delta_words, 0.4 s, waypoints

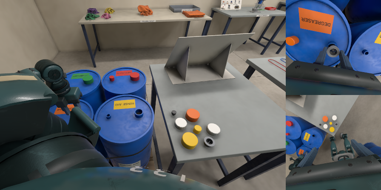R 212 21 242, 0 100 0, 77 0 -64, 110. L -299 439 352, 0 100 1, 100 0 7, 40. Base. Head 40 44. Camera 499, 0 69 72, 100 0 0

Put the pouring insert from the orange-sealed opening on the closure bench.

R away 1 L right 74 up 40 away 13 tipaway 0 close 6 B500500500
